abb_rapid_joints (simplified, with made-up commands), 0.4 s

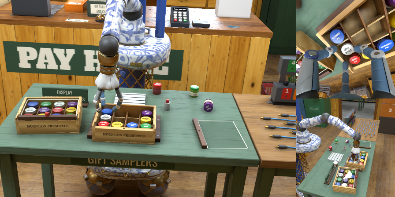R joints 7 61 5 61 -9 59 -26, 665 -57 95, 0 -5 -100, 90 43 -2, 50, tips 0 -33 146, 29 16 146, -29 16 146. Torso joints 590. Base. Camera 1962 109 760, -90 0 -43, -2 100 4
MoveAbsJ [6.9,60.9,5.3,60.5,-8.5,58.7,-25.7], v10, fine, tool0;
g_MoveTo 49.8;
Set_thumb [0.0,-32.8,146.0];
Set_index [28.6,15.8,146.0];
Set_middle [-28.9,16.3,146.1];
Set_torso [590.3];
Set_base [0.0,0.0,0.0];

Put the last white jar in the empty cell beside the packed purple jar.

MoveAbsJ [5.4,53.2,-0.7,75.9,-3.2,51.7,2.3], v200, fine, tool0;
g_MoveTo 52.6;
Set_thumb [0.0,-33.6,146.7];
Set_index [29.8,17.3,147.0];
Set_middle [-29.9,17.3,147.1];
Set_base [0.0,-0.1,0.0];
